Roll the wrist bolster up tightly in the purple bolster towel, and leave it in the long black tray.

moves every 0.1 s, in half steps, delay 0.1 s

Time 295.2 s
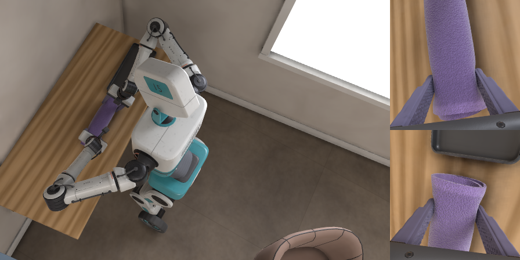C565 R442956483457590506584543466070e499852533 L424956441482582555584542466069e414871339

L500500500500500500490
L500498500500500500490
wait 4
R500490500e506504504 L500492500
R500480500e513504510 L500480500
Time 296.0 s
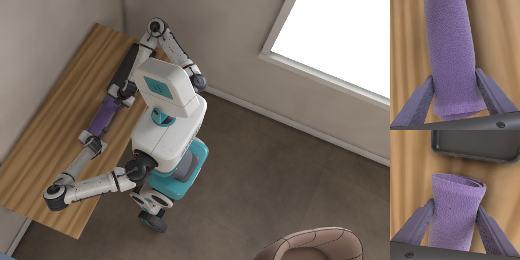C565 R442955483457590506584543466070e500852534 L424956441482582555584542465069e414870339

R500460500e520494511 L500460500
R501442502 L502442504
R504424509 L504426509
R506416515 L504416516
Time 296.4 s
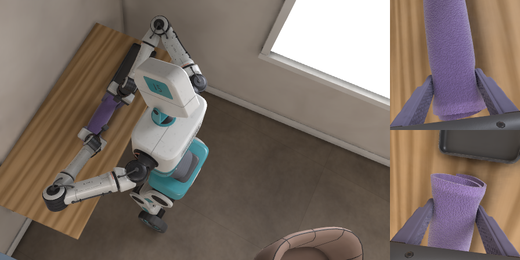C565 R442945483457590506584543466070e506847536 L425946442482582555584542466069e415863338

R508424531 L508424531e495450526
R512440551 L512440551e487454559
R515464574 L517462573e481470586
R519484589 L519482589e481486607
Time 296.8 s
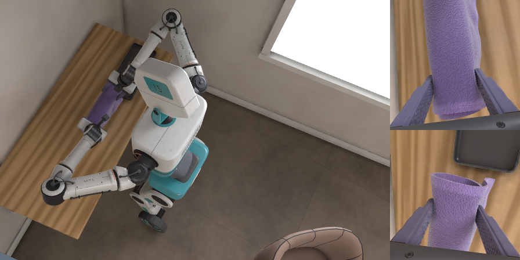C565 R444931490457590506584543466070e516841540 L426932448482582555584542466069e414856344

R520494598e597540536 L521494599501498502500e485494616
R520496602 L522498601e493500615
R520500602500498500500 L523500603e501504610
R520498602e581548514 L522498601e513502605
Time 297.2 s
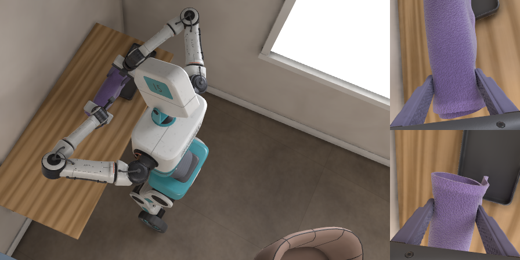C565 R448929511457590506584542466070e537847547 L431930469481582554584542466069e411853368

R520500602 L522498601e520502602
R521500604 L523498603e525506598
R520498602502498499500 L523498603e530512594
R520498602 L522498601502498499500e537510591
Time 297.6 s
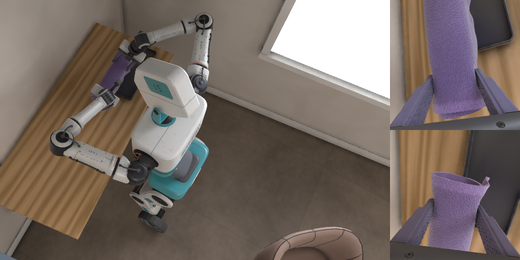C565 R453929536457590505584543467070e556857548 L437930494481582554584542466069e416855396

R520498602 L522498601
R521498599 L521498599
R520500591 L520498591
R515500578 L516498578
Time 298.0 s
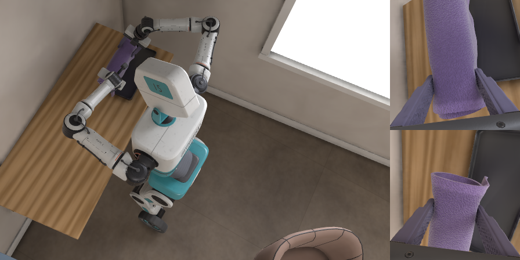C565 R458929558457590505584542467070e562861547 L442930516481582554585541467069e427858414

R510498556500498500500 L510498556
R505498535 L507498534
R502498514 L504498516
R502498504
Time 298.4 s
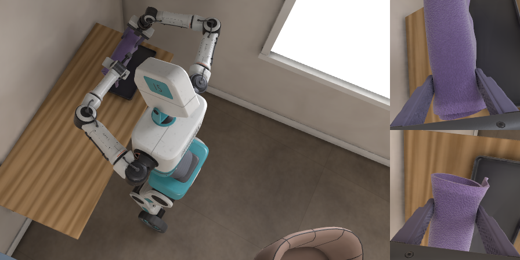C565 R460929569457590505585542468070e562861547 L444929526481582554585542467069e432860420

L500500500
hold
hold
hold
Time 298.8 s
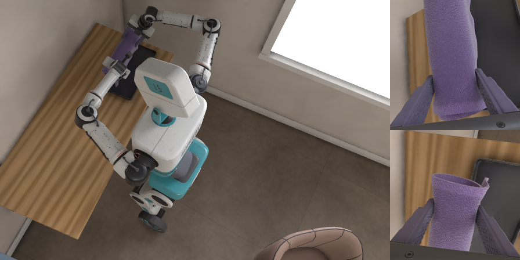C565 R460929569457590505585542468070e562861547 L444929527481582554585542468069e432860421

L499500498501500502500
R499502498
R498508501 L500508500
R500518500499498498500 L503518501500498500500
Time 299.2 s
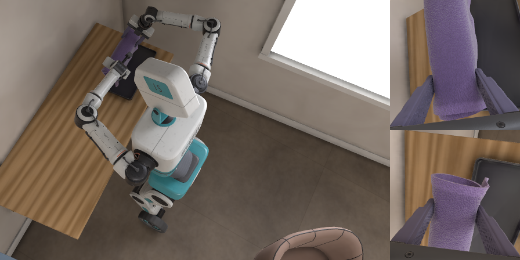C565 R460929569457590505585543468070e562861547 L444930527480581555585542468069e432860421

R504532500 L508532499
R512544497500498500500 L514542497501498502500
R521548494500498500500 L523548493
R530548490499498498500 L530548490500498500500
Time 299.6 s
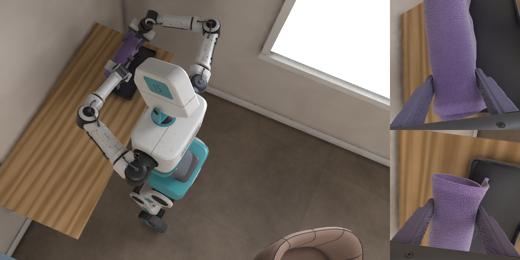C565 R462938568457590505585543469070e563863547 L447939526479581554585542469069e433865422

R536546488498498494500 L534546488499500498500
R535544486497500493500 L536542488498500494500
R535542486495500489500 L536540488496500491500
R534538488494500481500 L532538489494500485500
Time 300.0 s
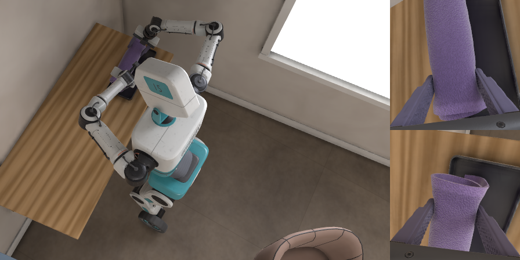C565 R470948566461592503587538469070e567866546 L455948523483583552587538469069e435870424

R530534490491500471500 L529536491491500473500
R522530491488500464500 L522530491491500467500
R515524494487500462500 L515522494488500466500
R509516496488500466500 L509516496488500466500
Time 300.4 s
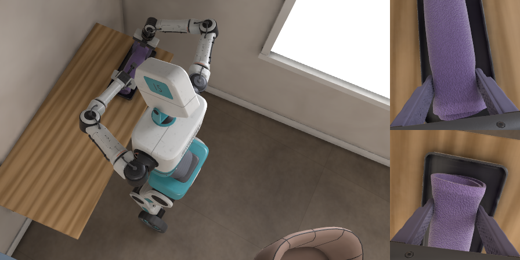C565 R475954564480598496593517467070e559864548 L460955521499588547593518467069e434875422

R506508498491500473500 L506510498492500475500
R502504499496500484500 L502506499497500486500
R502502499497500493500 L502502499498500494500
L502502499499500498500
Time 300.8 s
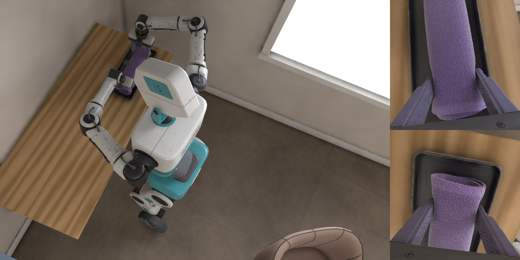C565 R475956564496599490594500466070e546863550 L460956521514590542594501466069e434881421

hold
hold
R500502500500500500524 L500502500500500500525
hold
R500502500500500500500
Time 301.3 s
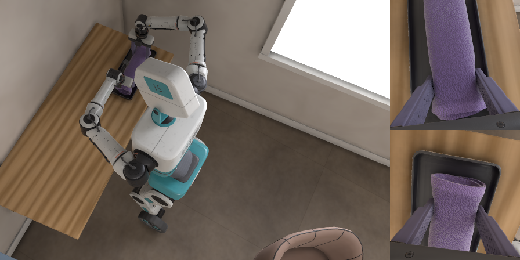C565 R476956564496599490594500466070e545863550 L461956521515590542594500466069e434881421

hold
R500500500 L501500502
hold
R500496500 L500498500
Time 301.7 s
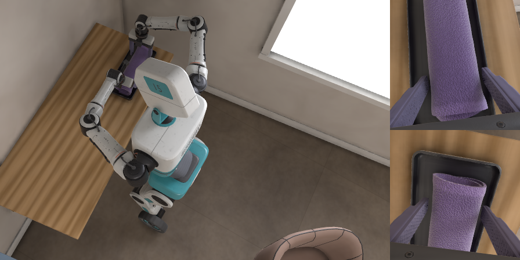C565 R476956564497599490594500466094e545863550 L461957521515590542594500466094e434881421

R501486502 L498488494
R502472504 L495474487
R502448506 L492452480
R504428505 L493434473
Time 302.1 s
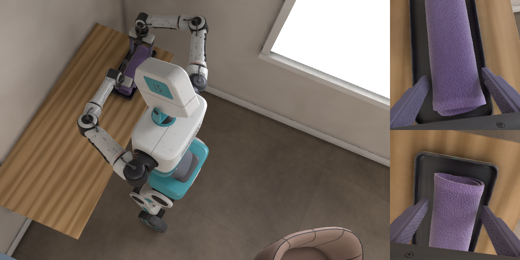C565 R476950564496599490594500466094e547861550 L460951519515590542594500466094e431878419

R510414503 L495422467
R512414504 L500422468
R512432502e514480497 L500438474
R507456501 L502458484
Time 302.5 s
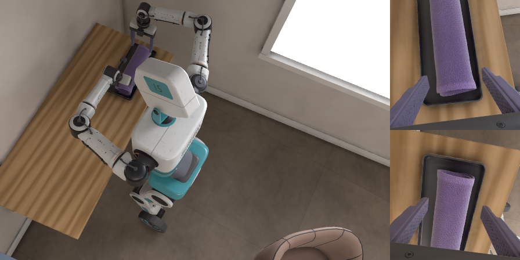C565 R478934565496599490594501466094e551859549 L459936513515589542594500466094e426870414

R503480501 L501480493
hold
R500500500
hold
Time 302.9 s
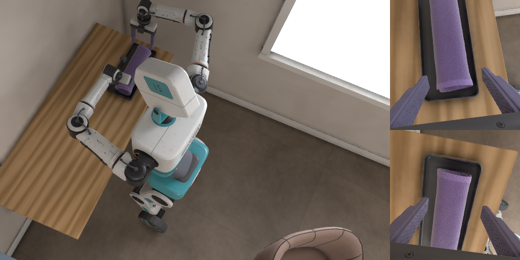C565 R479930565496599490594500466094e552857549 L459933511515590542594500466094e424867412

L500500500
hold
hold
hold
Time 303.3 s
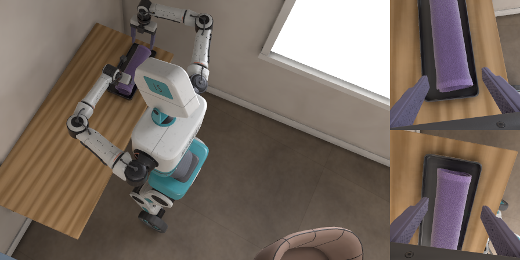C565 R479930565496599490594500466094e552857549 L459933511515590542594500466094e424867412

hold
hold
hold
hold
